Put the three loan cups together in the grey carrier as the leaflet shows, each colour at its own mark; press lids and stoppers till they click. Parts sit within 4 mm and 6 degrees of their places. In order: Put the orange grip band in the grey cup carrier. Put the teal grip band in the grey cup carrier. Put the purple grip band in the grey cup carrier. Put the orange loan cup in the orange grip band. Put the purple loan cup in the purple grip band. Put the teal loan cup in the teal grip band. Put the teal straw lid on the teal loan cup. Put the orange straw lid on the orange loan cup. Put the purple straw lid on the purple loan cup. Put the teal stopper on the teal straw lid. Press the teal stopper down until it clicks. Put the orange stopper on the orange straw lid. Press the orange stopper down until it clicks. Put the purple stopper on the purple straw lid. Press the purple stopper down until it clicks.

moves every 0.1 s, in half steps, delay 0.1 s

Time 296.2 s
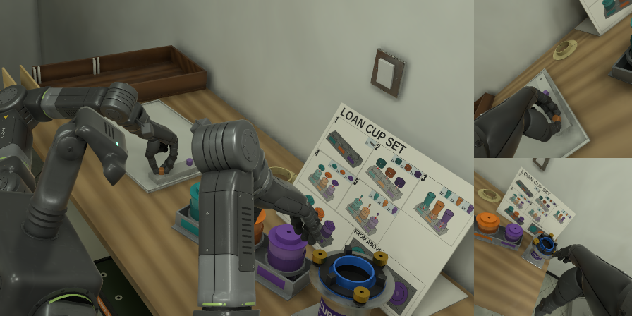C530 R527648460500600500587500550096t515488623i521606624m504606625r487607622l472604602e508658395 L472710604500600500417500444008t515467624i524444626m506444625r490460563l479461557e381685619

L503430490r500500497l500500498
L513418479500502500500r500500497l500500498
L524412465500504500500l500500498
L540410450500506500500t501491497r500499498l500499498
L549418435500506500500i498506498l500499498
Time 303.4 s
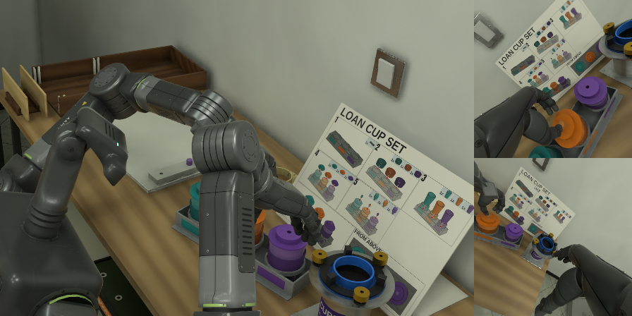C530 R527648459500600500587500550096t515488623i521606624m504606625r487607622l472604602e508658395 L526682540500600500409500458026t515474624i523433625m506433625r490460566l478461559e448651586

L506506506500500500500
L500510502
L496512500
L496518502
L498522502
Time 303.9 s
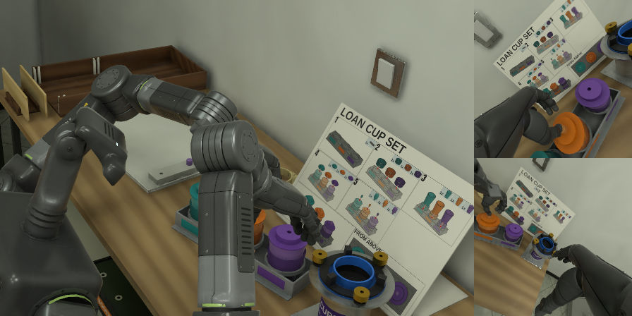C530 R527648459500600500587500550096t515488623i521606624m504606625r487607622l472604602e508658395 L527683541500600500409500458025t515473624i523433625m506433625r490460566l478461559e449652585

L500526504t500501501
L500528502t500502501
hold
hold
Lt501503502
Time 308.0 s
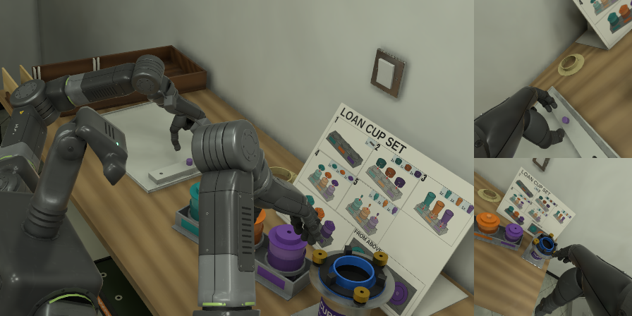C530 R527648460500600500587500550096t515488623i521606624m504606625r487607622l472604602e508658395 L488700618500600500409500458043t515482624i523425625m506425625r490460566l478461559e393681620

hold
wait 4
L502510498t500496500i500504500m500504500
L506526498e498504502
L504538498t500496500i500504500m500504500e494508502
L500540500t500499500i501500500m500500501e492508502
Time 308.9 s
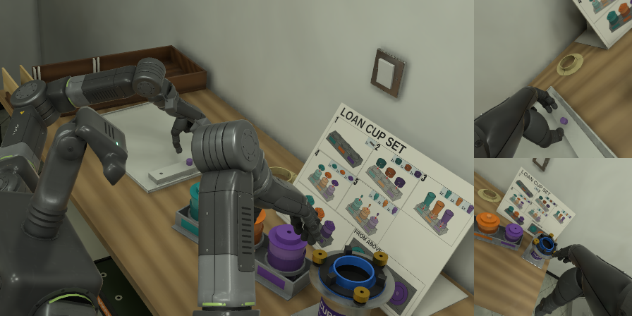C530 R527648459500600500587500550096t515488623i521606624m504606625r487607622l472604602e508658395 L488702617500600500409500458037t515479624i523428625m506428625r490460566l478461560e393681620

L498534500t500496500i500501500m500501500l500500499e494512500
L498520500t500499500i500501500m500502500l500501500
L498510498t500498500m500502500
Lt500494499i500503500m500504499r500500499l501500499
Lt500499500i500500501m500501500r499500500l501500500
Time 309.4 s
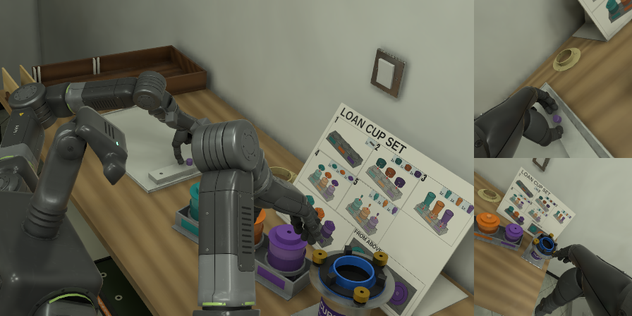C530 R527648460500600500587500550096t515488623i521606624m504606625r487607622l472604602e508658395 L489710617500600500409500458032t515476624i524430625m506430625r490460566l478461559e391683620

Li500500501
Li500499500r500500501l500500501
Lt500496500i500507499m500504500
hold
Lt500496500m500505500
Lt500497500i500504500m500504500
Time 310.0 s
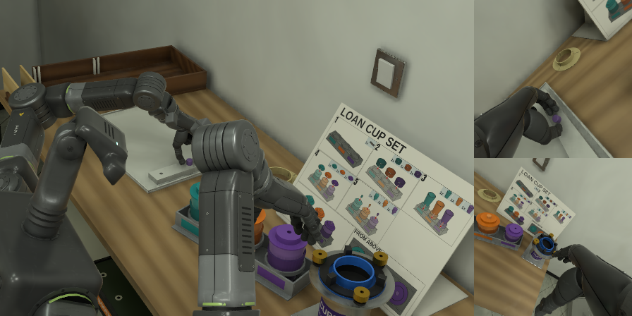C530 R527648460500600500587500550096t515488623i521606624m504606625r487607622l472604602e508658395 L489710617500600500409500458022t515472624i524436625m506435625r490460566l479461560e391683620

Lt500497500i500504500m500504500
Lt500497500i500504500m500505500
Lt500496500i500504500m500505500
Lt500496500i500504500m500505500
Lt500501500i500503500m500505500
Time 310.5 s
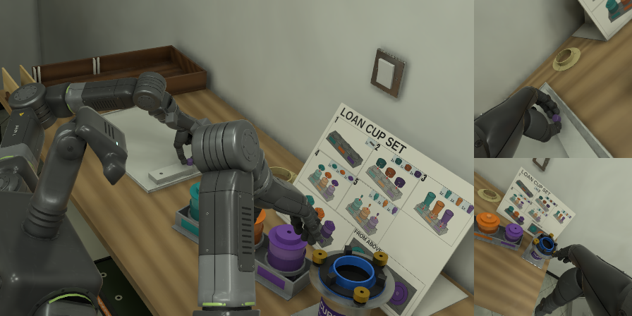C530 R527648460500600500587500550096t515488623i521606624m504606625r487607622l472604602e508658395 L489710617500600500409500458011t515468624i524441625m506442625r490460566l479461560e391683620

Lt500498500i500501500m500501500
Lt500493498i499502499m500501499r500500499l500500499
Lt501487497i499503499m500502498r500500497l501500497
L498488498t501491497
L500468498t501492498i499505499m500505498r500500497l501500497
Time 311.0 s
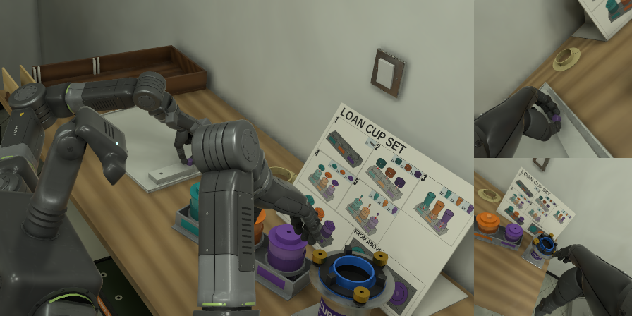C530 R527648460500600500587500550096t515488623i521606624m504606625r487607622l472604602e508658395 L489710617500600500409500458009t515467624i524443625m506443626r490460566l479461559e391683620

L506450494i499506498r500500497l500500497
L515438483t501492498r500500497
L530436466r500500497l500499498
L549438447t501490497r500500497l500499498
L563442433l500499498e579448482
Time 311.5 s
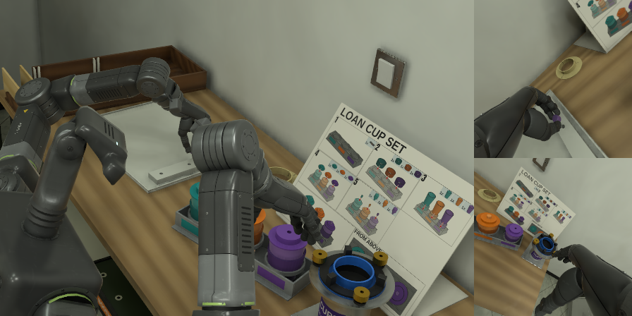C530 R527648460500600500587500550096t515488623i521606624m504606625r487607622l472604602e508658395 L492699614500600500409500458008t515466624i524443625m506444625r490460560l479461554e397678619

L570450424r500499498l500499498e583448476
L572456416e585450470
L570466412l500499499
L568470410t501490497r499499499l500499499
L565474409t502489497
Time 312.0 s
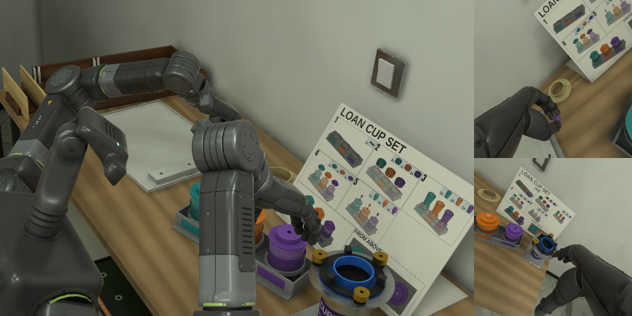C530 R527648459500600500587500550096t515488623i521606624m504606625r487607622l472604602e508658395 L510687594500600500409500458008t515466624i524443625m506444625r491459557l478459552e419666612

L563474405r499499499e581466448
L557478401m500505498r500498499e577466442
L553480397i499506498e571468438
L547482395e567472435
L543482398m499506497e561476433
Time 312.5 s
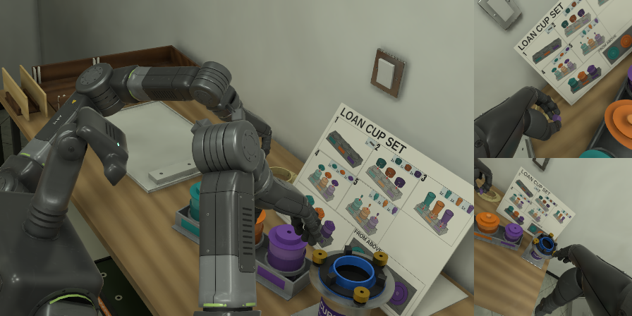C530 R527648459500600500587500550096t515488623i521606624m504606625r487607622l472604602e508658395 L526681569500600500409500458008t516466624i524443626m507443625r490457556l478458551e439657599

L537488400e561482431
L533488402e556484429
L529490406e548486429
L525494411e543490432
L524498415e539492432
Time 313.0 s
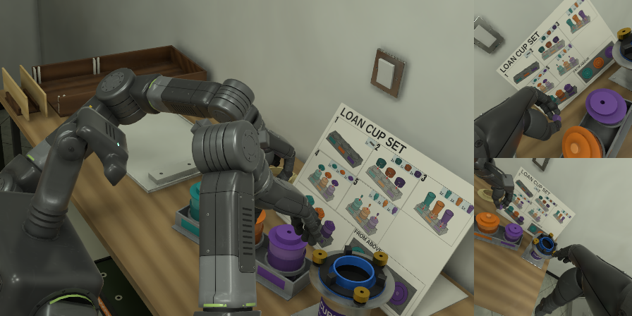C530 R527648459500600500587500550096t515488623i521606624m504606625r487607622l472604602e508658395 L536678543500600500409500458007t516466624i524443626m506444625r490457556l478458551e453652580

L522500423e535496434
L521502433e531500440
L517504449e528504451
L512502465e518504465
L507502480e511504477
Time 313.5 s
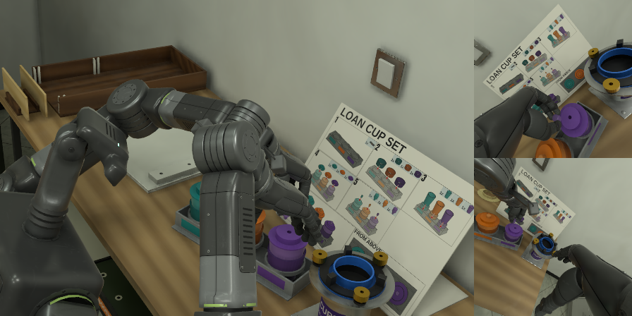C530 R527648459500600500587500550096t515488623i521606624m504606625r487607622l472604602e508658395 L541679525500600500409500458007t516466624i524443626m506444625r490457556l478458551e461651565

L503500490
hold
hold
hold
L498498500
hold
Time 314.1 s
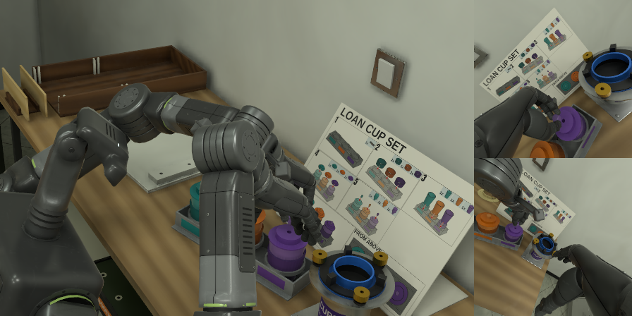C530 R527648459500600500587500550096t515488623i521606624m504606625r487607622l472604602e508658396 L543679521500600500409500458007t516466624i524443626m506444625r490457556l478458551e462651562

Lt501489496m500504498
hold
hold
hold
L496496502
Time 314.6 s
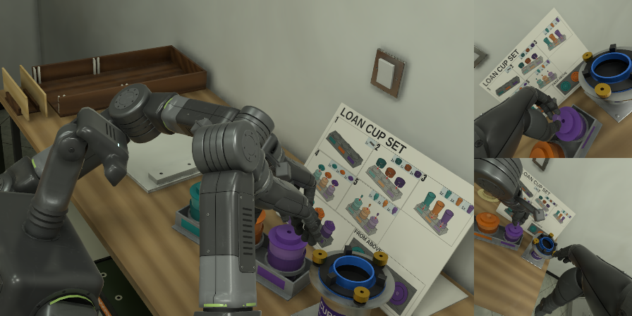C530 R527648459500600500587500550096t515488623i521606624m504606625r487607622l472604602e508658395 L543680521500600500409500458007t515465624i524443626m506444625r490457556l478458551e462651562

L494496504
hold
hold
hold
Lt501489497i498507497
hold
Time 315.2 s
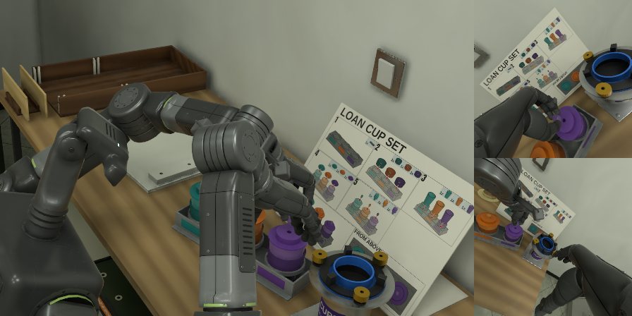C530 R527648459500600500587500550096t515488623i521606624m504606625r487607622l472604602e508658395 L543679521500600500409500458007t515465624i524443626m506444625r490457556l478458551e462651562

hold
L498508498
L500518498
L500522498
L498518500
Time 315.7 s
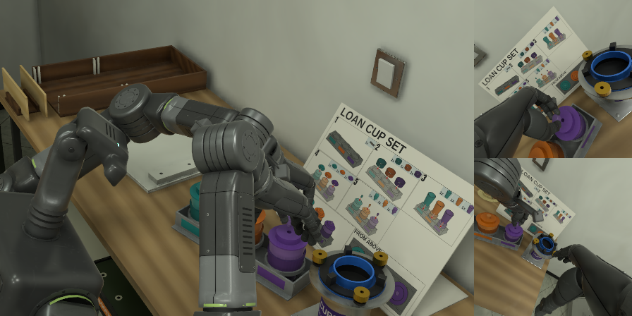C530 R527648459500600500587500550096t515488623i521606624m504606625r487607622l472604602e508658395 L543681521500600500409500458007t515466624i524443625m506444625r490457556l478458551e462652562

L498512500
L496508500
L496508500
L498508502
L498506502
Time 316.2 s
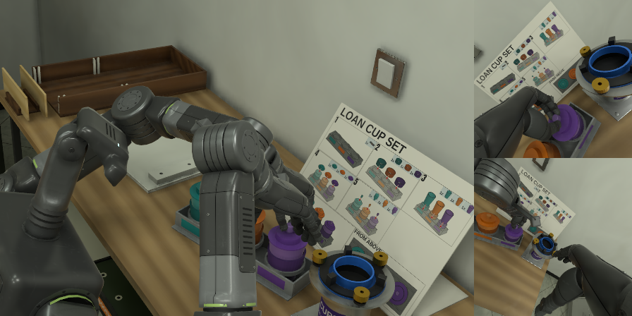C530 R527648459500600500587500550096t515488623i521606624m504606625r487607622l472604602e508658395 L543685521500600500409500458007t515466624i524443625m506444625r490457556l478458551e463653564

hold
hold
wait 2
Lt501494498i499503499m500502499
Lt501500500i500501500m500501500
Lt500501500i500499500m500499500
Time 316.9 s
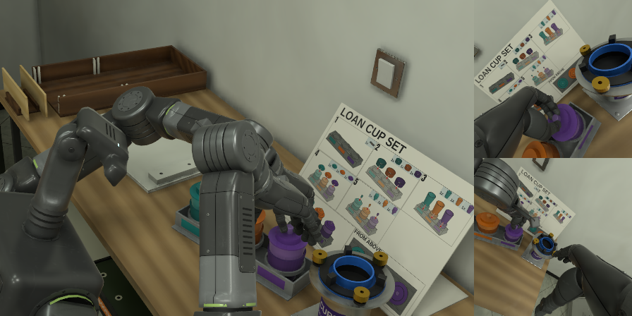C530 R527648459500600500587500550096t515488623i521606624m504606625r487607622l472604602e508658395 L543686521500600500409500458007t515466624i524443625m506444625r490457556l478458551e463654564

Lt500501500i500498500m500498500
Lt500502500i500498500m500497500
Lt500503500i500497500m500497500
Lt500507500i500492500m500491500r500502504l500501503
Lt500505500r500501503
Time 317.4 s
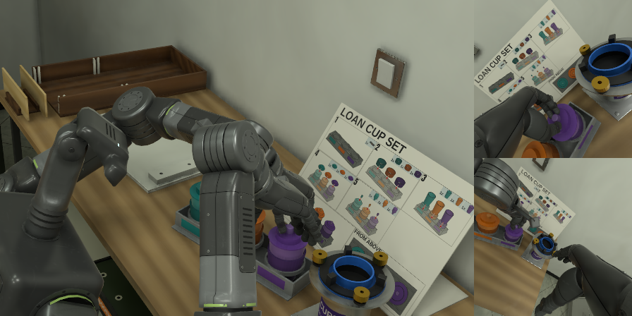C530 R527648459500600500587500550096t515488623i521606624m504606625r487607622l472604602e508658395 L543686521500600500409500458014t515469624i524440625m506441625r490457556l478458551e463654564

Lr500502506l501502506
hold
Lr500500504l500500503
L498496500r500500502l500500502
L498492500r500500502l500500502
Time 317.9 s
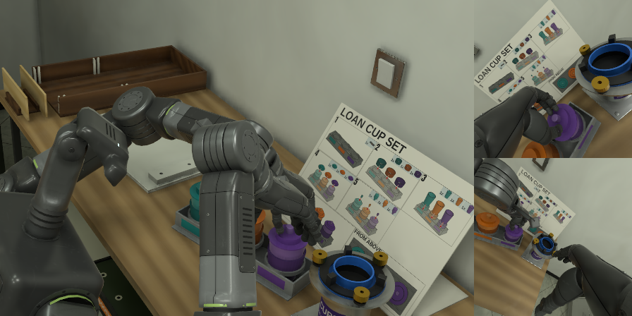C530 R527648459500600500587500550096t515488623i521606624m504606625r487607622l472604602e508658395 L543686521500600500409500458026t515474624i524433625m506433625r490459563l479460557e463654564

L496486500r500500502
L498482502r500500502
L504480504
L512482507
L519488511
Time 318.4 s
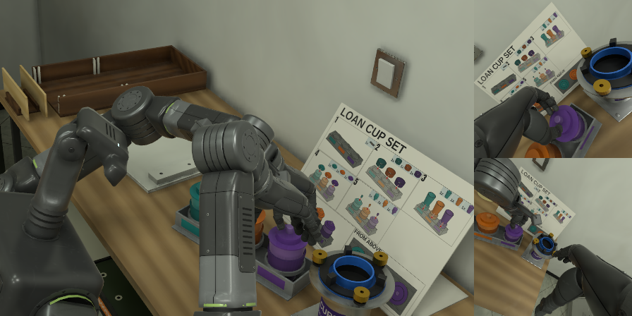C530 R527648459500600500587500550096t515488623i521606624m504606625r487607622l472604602e508658395 L544683521500600500409500458026t515474624i524433625m506433625r490459566l478460559e463653563

L519496513
L514502509
L506506506
L500510502
L496512500
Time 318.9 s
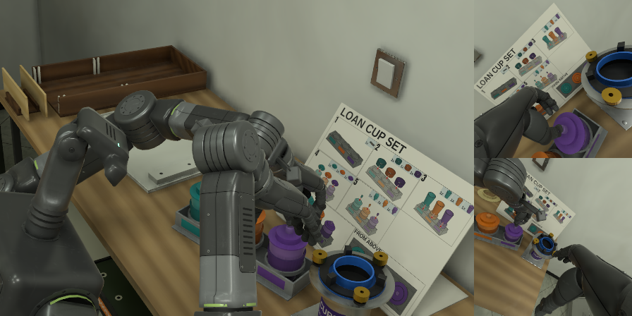C530 R527648459500600500587500550096t515488623i521606624m504606625r487607622l472604602e508658395 L548683523500600500409500458026t515474624i524433625m506433625r490459566l478460559e465654561

L496518500
L498524502
L500526502
L500528502
hold
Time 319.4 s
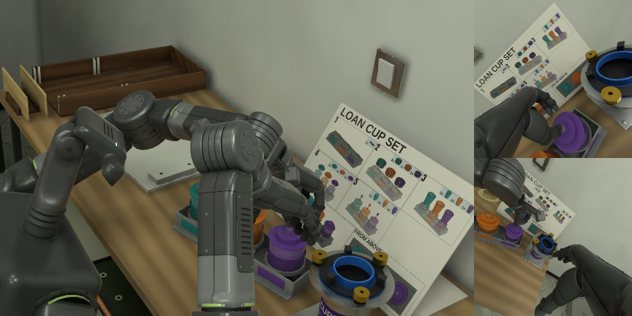C530 R527648459500600500587500550096t515488623i521606624m504606625r487607622l472604602e508658395 L548683523500600499409500458025t515473624i524433625m506433625r490459566l478460559e465655562

hold
Lt499502502
hold
hold
hold
L500512502t499503501e498496498
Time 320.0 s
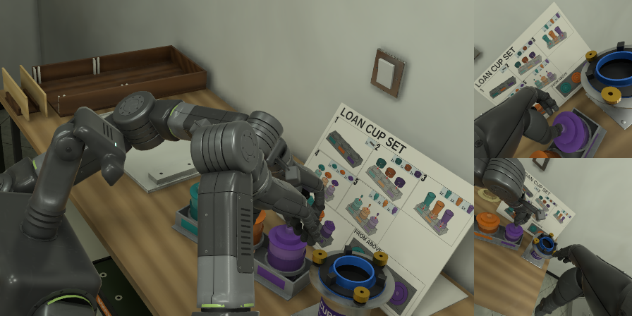C530 R527648459500600500587500550096t515488623i521606624m504606625r487607622l472604602e508658395 L548683523500600498409499458025t515472624i524433625m506433625r490459566l478460559e465655562

L500496502
L500478500
L496460498t499502501
L490438497t500500499
L488430499t500499499
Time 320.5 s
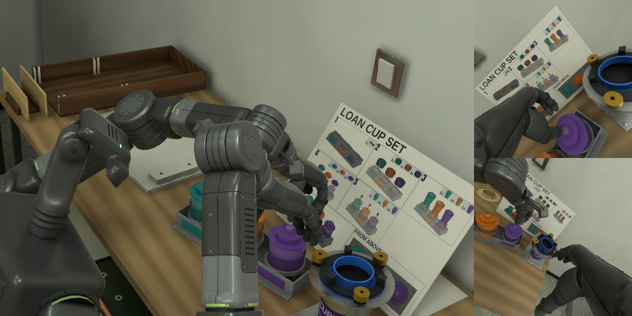C530 R528648459500600500587500550096t515488623i521606624m504606625r487607622l472604602e508658396 L549678523500600500409499458028t515476625i524433625m506433625r490459566l478460559e464653559

L484428497t500498499
L480430495
L474438495
L472452493e485476483
L474476495
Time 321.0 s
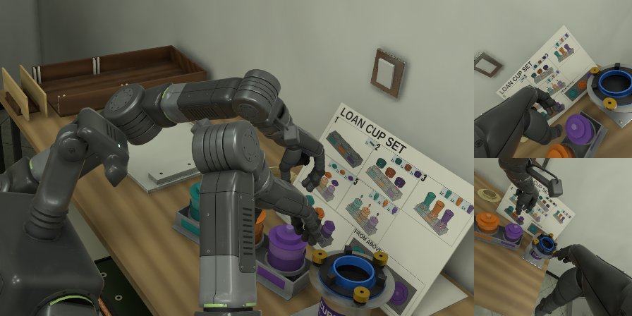C530 R527648459500600500587500550096t515488623i521606624m504606625r487607622l472604602e508658396 L545663522500600500409500458026t515474624i524433625m506433625r490459566l478460559e462647552

L480496497
L488508501
hold
hold
hold
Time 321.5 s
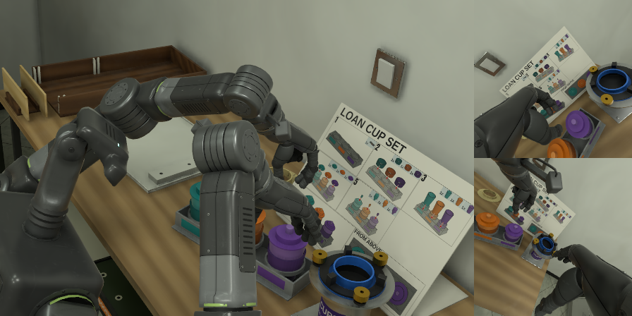C530 R527648459500600500587500550096t515488623i521606624m504606625r487607622l472604602e508658395 L541660521500600500409500458026t515474624i524433625m506433625r490459566l478460559e459644554

hold
hold
hold
hold
hold
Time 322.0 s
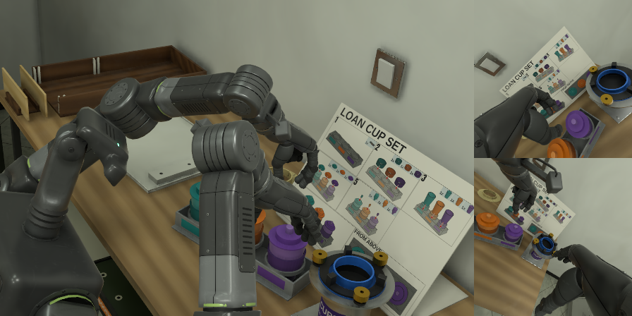C530 R527648459500600500587500550096t515488623i521606624m504606625r487607622l472604602e508658395 L541660521500600500409500458026t515474624i524433625m506433625r490459566l478460559e459644554

hold
hold
hold
hold
hold
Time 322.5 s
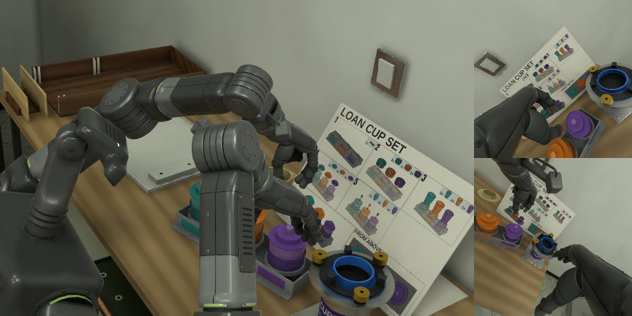C530 R527648459500600500587500550096t515488623i521606624m504606625r487607622l472604602e508658395 L541660521500600500409500458026t515474624i524433625m506433625r490459566l478460559e459644554

done
